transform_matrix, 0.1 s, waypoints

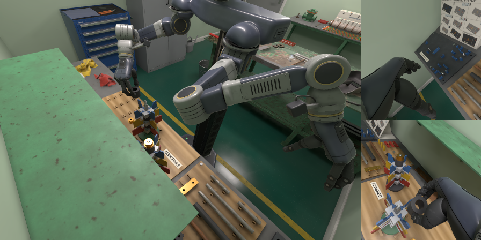R 435 7 316, -18 19 -97, 71 70 0, 33, tips 15 21 124, 25 69 126, 6 69 125, -10 42 56, -22 42 51. L 179 620 423, 0 0 -100, 2 -100 0, 96, tips 15 12 123, 21 -106 124, 4 -106 125, -13 -107 122, -28 -104 102. Base. Camera 584 617 791, -38 -56 -74, -87 50 7
right matrix: -0.681 0.710 -0.179 0.435 0.686 0.704 0.185 0.007 0.257 0.004 -0.966 0.316; gripper: 0.033; thumb: 0.015 0.021 0.124; index: 0.025 0.069 0.126; middle: 0.006 0.069 0.125; ring: -0.010 0.042 0.056; little: -0.022 0.042 0.051
left matrix: 1.000 0.020 -0.004 0.179 0.020 -1.000 -0.001 0.620 -0.004 0.001 -1.000 0.423; gripper: 0.096; thumb: 0.015 0.012 0.123; index: 0.021 -0.106 0.124; middle: 0.004 -0.106 0.125; ring: -0.013 -0.107 0.122; little: -0.028 -0.104 0.102
base: 0.000 0.000 0.000

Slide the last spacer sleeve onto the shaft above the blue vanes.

right matrix: -0.807 0.549 -0.216 0.402 0.531 0.836 0.140 0.037 0.258 -0.001 -0.966 0.304; gripper: 0.018; thumb: 0.018 0.039 0.120; index: 0.023 0.058 0.123; middle: 0.006 0.063 0.123
left matrix: 1.000 0.016 -0.004 0.179 0.016 -1.000 -0.003 0.621 -0.004 0.003 -1.000 0.423
base: 0.000 -0.001 0.000
